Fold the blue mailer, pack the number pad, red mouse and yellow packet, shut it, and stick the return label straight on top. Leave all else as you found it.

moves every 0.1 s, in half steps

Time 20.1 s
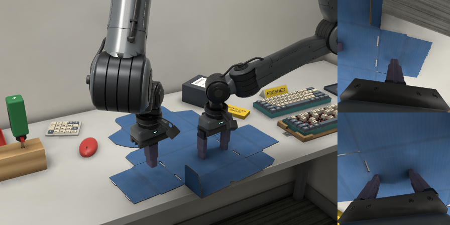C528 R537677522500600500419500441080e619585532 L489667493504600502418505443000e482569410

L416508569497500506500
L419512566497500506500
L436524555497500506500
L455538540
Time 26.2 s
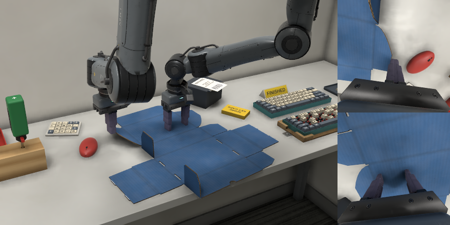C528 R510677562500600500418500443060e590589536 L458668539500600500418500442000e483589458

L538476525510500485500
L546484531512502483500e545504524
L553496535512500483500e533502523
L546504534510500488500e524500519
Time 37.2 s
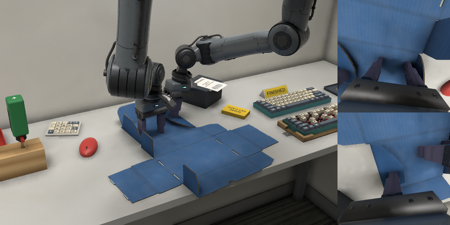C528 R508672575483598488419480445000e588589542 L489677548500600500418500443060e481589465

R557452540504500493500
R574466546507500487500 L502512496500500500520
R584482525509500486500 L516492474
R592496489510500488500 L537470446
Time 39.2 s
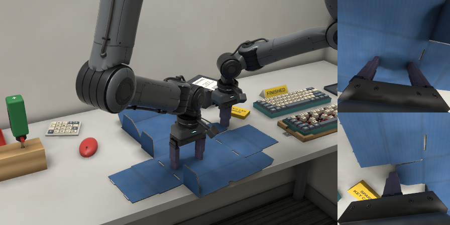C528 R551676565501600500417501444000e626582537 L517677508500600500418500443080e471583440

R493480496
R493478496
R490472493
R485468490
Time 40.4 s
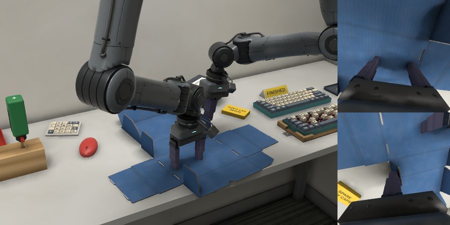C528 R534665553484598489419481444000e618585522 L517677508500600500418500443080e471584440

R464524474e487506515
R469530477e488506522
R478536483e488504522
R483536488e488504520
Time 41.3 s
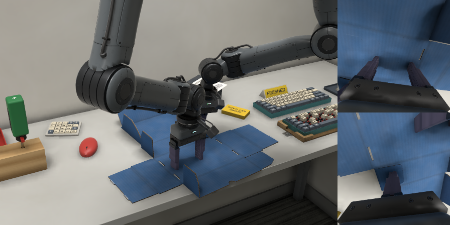C528 R526675547483598488419480444000e613586529 L517677508500600500418500443080e471583440

R515482507
R529456519
R552450534503500494500
R567462541507500490500
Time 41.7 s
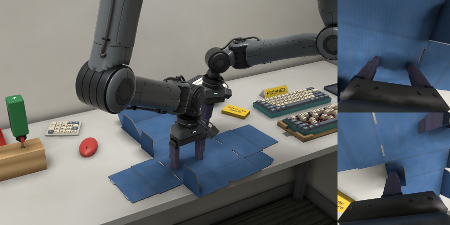C528 R534667552485598490419482444000e617585525 L517677508500600500418500443080e471584440

R580478526510500488500
R588492502507500487500
R584500469504500490500
R578506445504500493500
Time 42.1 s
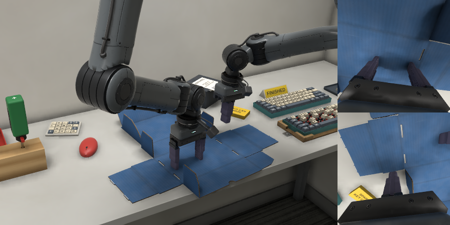C528 R551665550493600495418492443000e630579524 L517677508500600500418500443080e471584440

R576508435503500494500e587450542
R576506435504500496500e577448546
R575506434504500496500e564452541
R575508431502500496500e550458538
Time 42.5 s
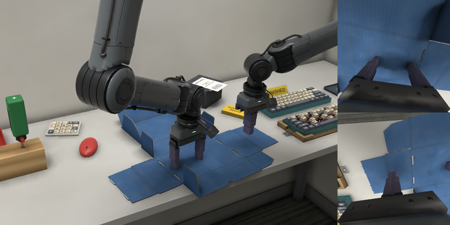C528 R568667535497600498418496443000e647568533 L517677508500600500418500443080e471584440

R576508435502500496500e539462532
R572512439504500496500
R553526452
R535542470503500497500
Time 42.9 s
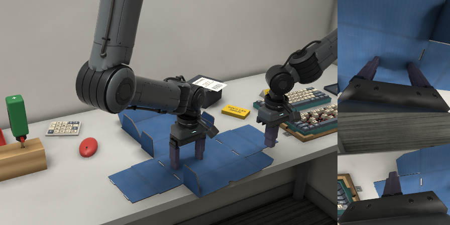C528 R581671523499600500418499443000e653562538 L517677508500600500418500443080e471584440

R516542485
R503532494
R496518496
R492504494
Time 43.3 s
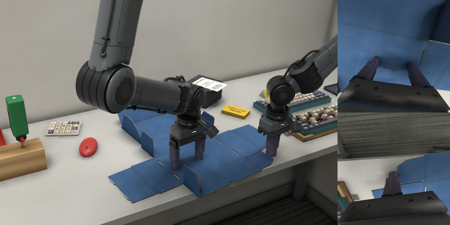C528 R582677521500600501418500443000e651565536 L517677508500600500418500443080e471584440

R493496493
R497494497
R497488497
R496484496
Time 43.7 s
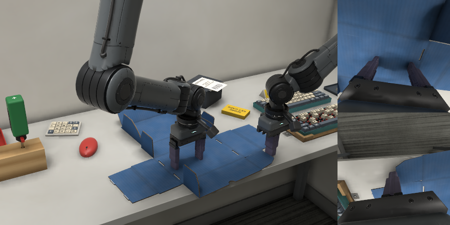C528 R581676521501600501418501443000e651565536 L517677508500600500418500443080e471584440

R494480497499500501500
R493476496
R490472493
R485468490
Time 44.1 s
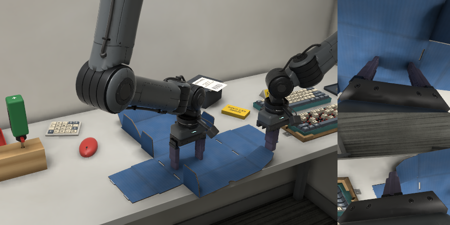C528 R580670520501600501418501443000e652564537 L517677508500600500418500443080e471583440

R481466485496500507500
R474466481491500511500
R465472475488500514500
R457480469490500515500
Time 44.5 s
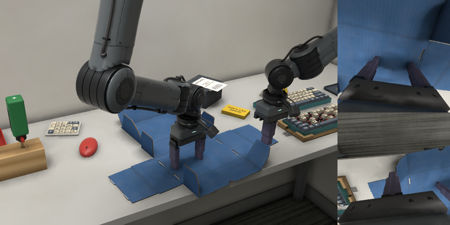C528 R575663517493600495418492443000e654562536 L517677508500600500418500443080e471583440

R450492465490500515500
R450502465491500514500e483518485
R457510469493500510500e479520487
R460518472494500508500
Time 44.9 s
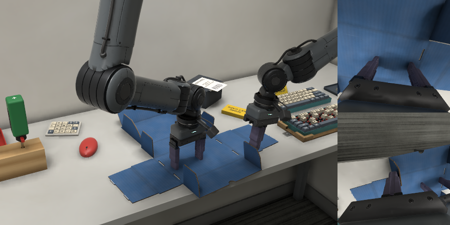C528 R564664509485598489419481444000e650566533 L517677508500600500418500443080e471584440

R465526475
R471530478499500501500
R475534482
R482536487
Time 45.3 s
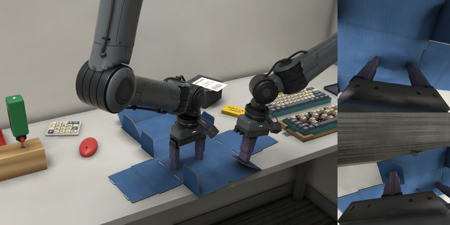C528 R558670505483598488420479444000e644571528 L517677508500600500418500443080e471583440

R490532493
R496526496
R501516499
hold
hold
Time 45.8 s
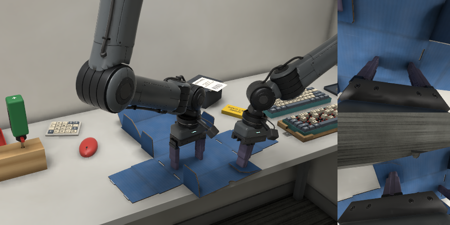C528 R556675504483598488420479444000e641573527 L517677508500600500418500443080e471583440

R513484507 L501518499
R528460518 L501522499
R546452531503500494500
R557460537507500490500
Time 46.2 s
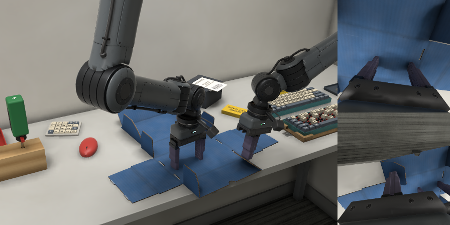C528 R560670506483598488420480444000e647569530 L517677508500600500418500443080e471583440

R567476527512502489500
R573490510516502488500
R561500475519500491500
R545506446521500493500
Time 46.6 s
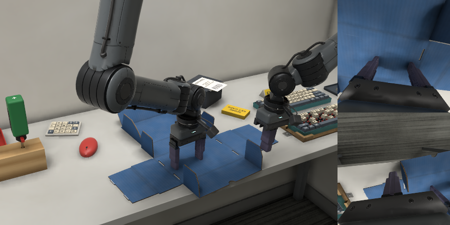C528 R575665508492600500418493443000e651565533 L517677508500600500418500443080e471583440

R514510442517500495500e464532457
R484512454511500497500e457536458
R475506482
R483498505
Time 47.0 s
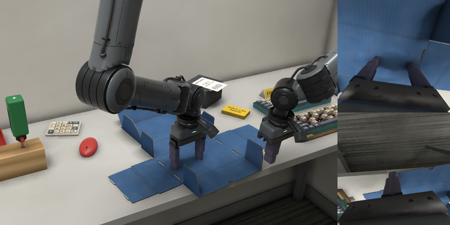C528 R574667499494599508418500443000e644571525 L517677508500600500418500443080e471584440

R488488520
R487480521
R484478524
R481476529
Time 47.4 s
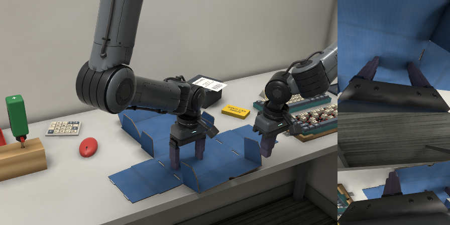C528 R571663502495600508418500443000e644571526 L517677508500600500418500443080e471584440

R478478535
R476480539 L501522499
R475484540
R474490542
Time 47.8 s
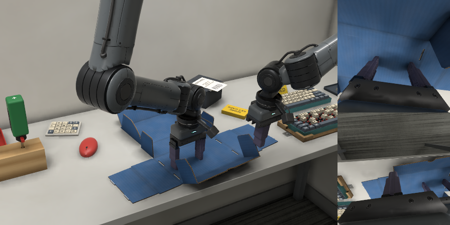C528 R567658508494600508418500443000e642572528 L517677508500600500418500443080e471584440

R472494543
R471500545
R472506543
R475510540
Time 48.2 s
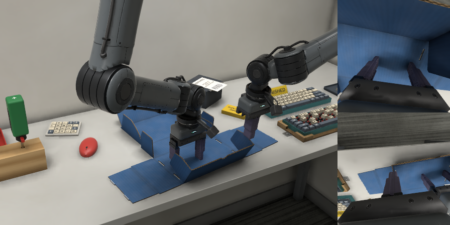C528 R561657516494599508418500443000e640574531 L517677508500600500418500443080e471584440

R478512538
R478512535
R482510531
R484510526
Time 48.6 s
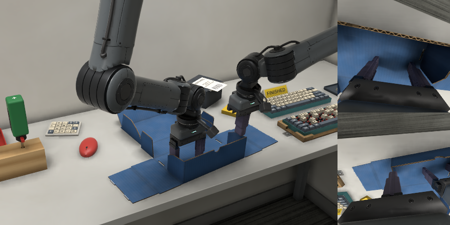C528 R556659522494599508418500443000e638575531 L517677508500600500418500443080e471584440

R493508515
R495508513
hold
hold
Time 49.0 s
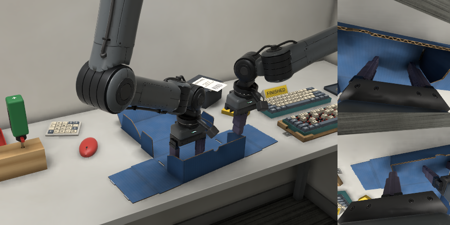C528 R555659524495600507418500443000e638576531 L517677508500600500418500443080e471584440

L497480506490502493493
L491440514482502487500
L483412522479500484500
L468412522476500484500
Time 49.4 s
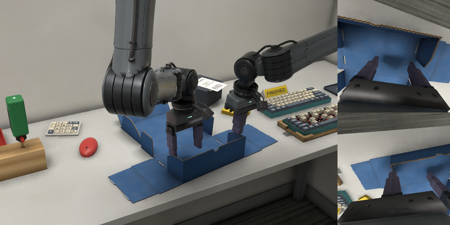C528 R555659525494600508418500443000e638576531 L515665511508599490418501443080e488584435

L447438528475500485500
L428466538475500488493
L418486545476500487500
L415496548478500485493
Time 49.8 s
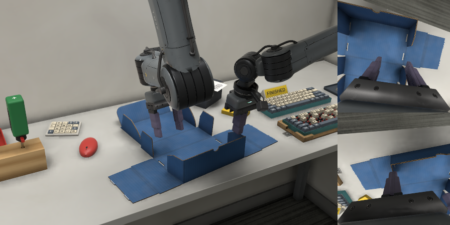C528 R555659525494600508418500443000e638576531 L501656519520594472418500443066e512585450

L415500548479500487500
L421502545480500488493
L441516528485500490500
L466534511487500493493
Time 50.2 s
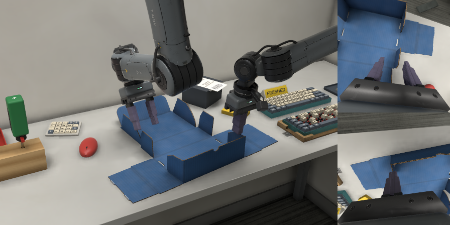C528 R555659525494600508418500443000e638576531 L485658527529587459418501442052e506587472

L490544490
L505542482500500500493
L509526486
L504508496500500500493
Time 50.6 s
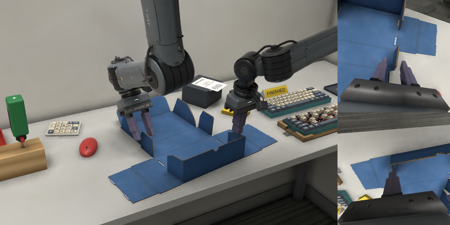C528 R555659525494599508418500443000e638576531 L485666525531585457418500442038e502588472

hold
L500500500500500500493
hold
L500500500500500500493
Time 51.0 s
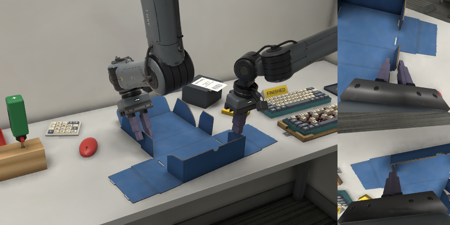C528 R555659525494599508418500443000e638576531 L485666525531585457418500442024e502588472

hold
L497500500500500500493
hold
L500502500500500500497
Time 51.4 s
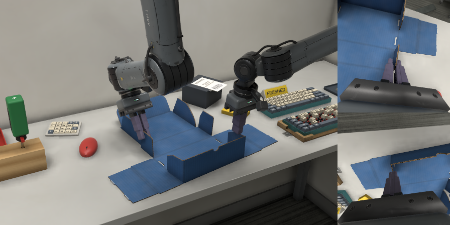C528 R555659525494599508418500443000e638576531 L485666525531585457418500442010e502588473

hold
L500500500500500500497
hold
L500500500501500501500
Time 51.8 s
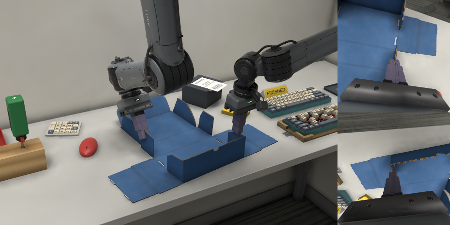C528 R555659525494599508418500443000e638576531 L485666525531585456418500442002e502588472

L500498497507500504500
L503494494514500509500
L506488489524500519500
L509486483533500526500
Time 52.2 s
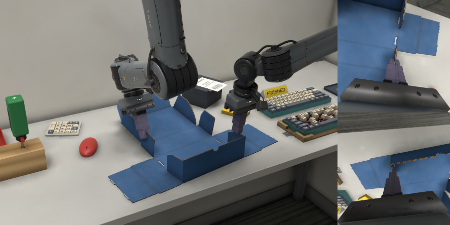C528 R555659525494599508418500443000e638576531 L486664524523591466418499443002e504588464

L512486478540500528500
L513486479543500528500
L515488481539502526500
L515492483531502521500e378470412
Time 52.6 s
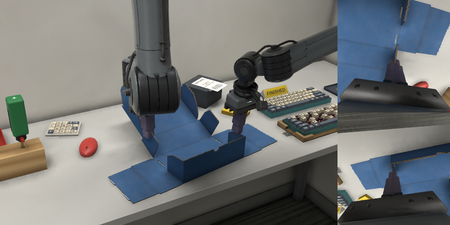C528 R555659525494599508418500443000e638576531 L489661519503600494418499442002e491584436

Re498500504 L513496488526502516500e373468447
L514498489526502516500e362466480
L514498486525502515500e368468510
L513500485525502515500e392474531
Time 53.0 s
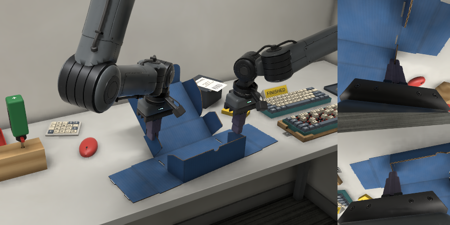C528 R554659525494599509418500443000e638576532 L491660517490598514419500442002e462577431

L513502485522502515500e430486542
L512502483521502516500e464500543
L512504483525502518500e493512537
L513506482532502522500e535522511
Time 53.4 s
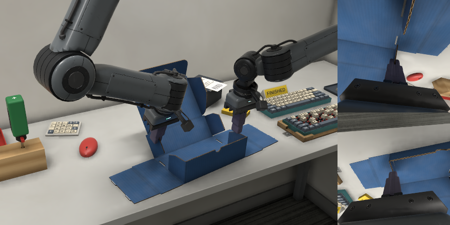C528 R554659526494599509418500443000e638576532 L493660513478592532418501442002e452576439

L515508478538500528500e571526482
L518512475542500532500e590522467
L518516475540500531500e596516464
L516520476528500520500e580508468
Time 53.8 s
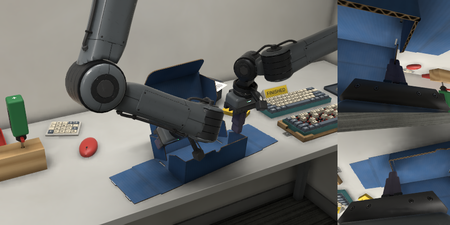C528 R554659526494599509418500443000e638576532 L497661508459570559418500443002e469581433

L515524478512500510500e557502476
L515526481e541500483
L517528483e530500488
L513522490
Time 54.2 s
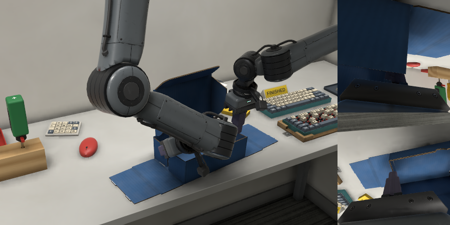C528 R554659526494599509418500443000e638576532 L499664505455562564418500443003e479581429

L509516495494500497500
hold
hold
R518488508499500499500
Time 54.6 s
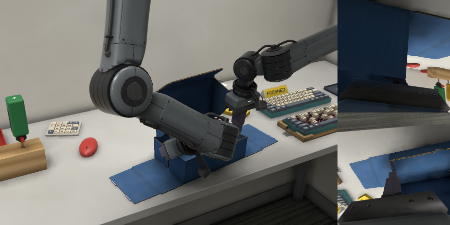C528 R554659526494599508418500443000e638576532 L499665505455562564418500443002e480581429

R532470522497500497500
R543476539497500497500
R553496549494498497500e560448462
R561508555493498496500e555446445
